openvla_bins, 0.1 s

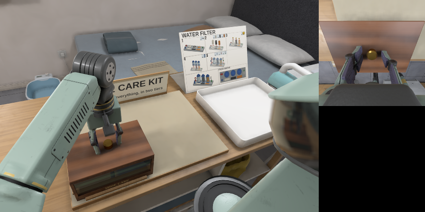R -152 106 586, -6 75 66, 91 -22 34, 51. Base. Camera 1458, 6 -76 -65

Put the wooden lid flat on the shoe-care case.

128 128 128 128 128 128 170 128 128 128
